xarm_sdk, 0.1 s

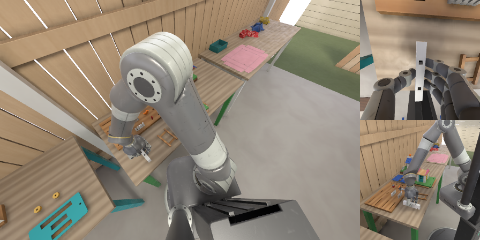R 291 333 73, 5 -6 -100, 55 -83 7, 14, tips 0 -20 175, 30 17 178, 0 17 178, -30 17 178. Base. Camera 8 144 812, 53 -11 -84, -20 -98 0
arm.set_servo_cartesian([291.2, 332.5, 72.9, 175.9, -0.4, 33.6])
arm.set_gripper_position(78)
arm.move_thumb(0.0, -20.2, 175.3)
arm.move_index(30.3, 17.1, 177.7)
arm.move_middle(0.0, 17.1, 178.1)
arm.move_ring(-30.3, 17.4, 177.7)
base.move(0.0, 0.0, 0.0)

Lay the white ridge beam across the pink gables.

arm.set_servo_cartesian([329.5, 290.2, 101.8, 175.8, -0.2, 33.6])
arm.set_gripper_position(0)
arm.move_thumb(0.0, -0.2, 166.3)
arm.move_index(30.3, 5.2, 174.1)
arm.move_middle(0.0, 4.1, 173.4)
arm.move_ring(-30.3, 6.3, 173.4)
